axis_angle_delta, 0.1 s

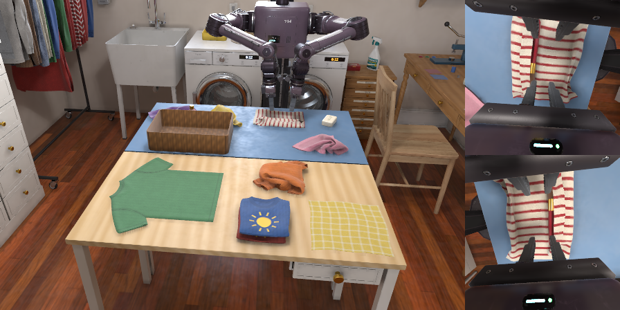R 454 -26 74, 0 11 -99, 100 0 0, 29. L 454 75 74, 0 -12 -99, -100 -1 0, 24. Base. Camera 2268 -43 870, -85 -8 -51, -10 99 0

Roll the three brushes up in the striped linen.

right position: 3.5 0.1 -0.5; rotation: 0.89 0.45 -0.09 0.4; gripper: 2.4
left position: 3.5 0.0 -0.5; rotation: -0.21 0.98 -0.03 0.1; gripper: 1.9
